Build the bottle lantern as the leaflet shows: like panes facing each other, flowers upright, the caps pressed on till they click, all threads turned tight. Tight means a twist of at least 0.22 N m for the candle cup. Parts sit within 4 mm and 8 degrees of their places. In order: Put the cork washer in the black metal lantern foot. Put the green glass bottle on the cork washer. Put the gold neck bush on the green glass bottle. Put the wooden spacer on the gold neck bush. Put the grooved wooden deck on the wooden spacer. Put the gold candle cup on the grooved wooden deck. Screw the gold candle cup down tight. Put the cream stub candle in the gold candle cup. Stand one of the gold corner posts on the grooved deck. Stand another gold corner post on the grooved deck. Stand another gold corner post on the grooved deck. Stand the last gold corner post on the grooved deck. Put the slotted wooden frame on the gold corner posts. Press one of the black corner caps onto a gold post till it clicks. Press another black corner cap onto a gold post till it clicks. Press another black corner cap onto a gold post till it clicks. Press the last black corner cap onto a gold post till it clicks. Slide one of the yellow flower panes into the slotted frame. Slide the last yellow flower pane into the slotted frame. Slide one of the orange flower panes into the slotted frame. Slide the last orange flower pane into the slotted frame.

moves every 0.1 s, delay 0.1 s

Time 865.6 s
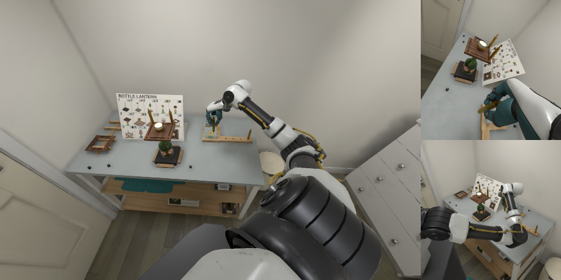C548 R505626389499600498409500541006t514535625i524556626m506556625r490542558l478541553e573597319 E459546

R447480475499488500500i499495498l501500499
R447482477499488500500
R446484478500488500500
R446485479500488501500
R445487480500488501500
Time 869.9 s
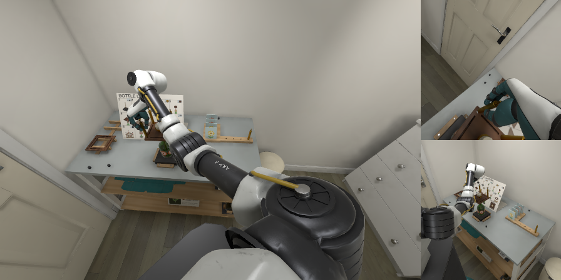C548 R426620373501600499402501479006t514535625i524556626m506557625r490542558l479541552e487593317 E459546

hold
R500500498
R500501498
R500502498
R500502498
R500503498
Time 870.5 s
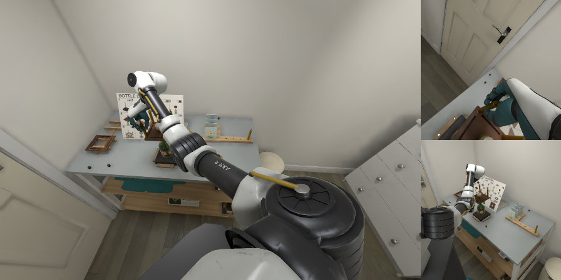C548 R426621373501600499402501479006t514535625i524556626m506557625r490542558l479541552e487593316 E459546

R500504499
R500504499
R500504499
R500502498
Ri498494498
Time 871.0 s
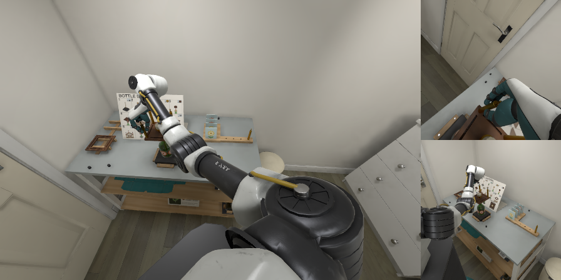C548 R426624373501600499402501479006t514535625i524556626m506557625r490542558l479541552e488594316 E459546

hold
hold
Rt501505499i499495499m500499500
Rt500502500i500498500
Rt500499500i500501500m500501500
Rt500497500i500504500m500503500
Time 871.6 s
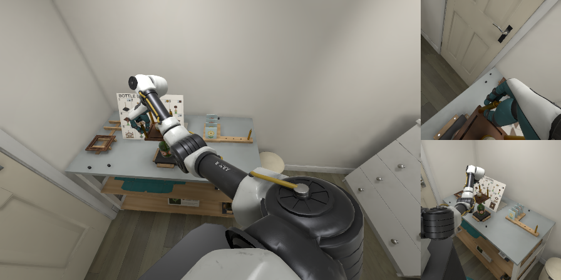C548 R425624373501600499402501479006t514534625i524556626m506557625r490542558l479541552e488594316 E459546

Rt500495500i500506500m500506500
Rt501494499i500509499m500508500r500500502l500499503
Rt501497499i500506499m500505500
Rt501499500r500498506
R500497498l501498503
